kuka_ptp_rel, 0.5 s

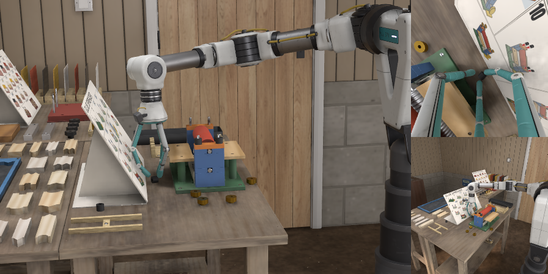R joints 79 40 -80 64 -96 85 -96, 654 -230 32, -1 7 -100, 49 -87 -7, 26, tips 0 -19 200, 17 10 200, -17 9 199. Torso joints 331. Base. Camera 754 1628 588, -13 -96 -24, -99 14 -2

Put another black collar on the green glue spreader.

PTP_REL {A1 -0.81, A2 -0.22, A3 -0.15, A4 -0.64, A5 -0.24, A6 -0.91, A7 -0.43}
GRIP(25.5)
